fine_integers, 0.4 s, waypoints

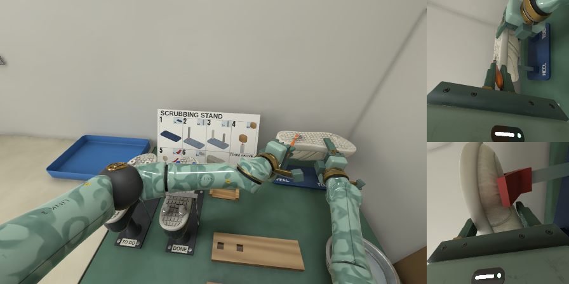R 697 -330 976, 100 -5 0, 0 -1 -100, 77. L 588 -170 1046, 73 -65 -21, -19 10 -98, 10. Base. Head 8 39. Camera 136 12 1428, 77 11 -63, 14 -99 0
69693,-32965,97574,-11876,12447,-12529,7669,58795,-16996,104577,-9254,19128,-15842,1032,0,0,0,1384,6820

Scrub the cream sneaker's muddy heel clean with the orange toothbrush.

69821,-32981,97493,-11920,12501,-12587,7242,61427,-18580,104182,-9426,19414,-15707,0,2,1,4,1379,6820
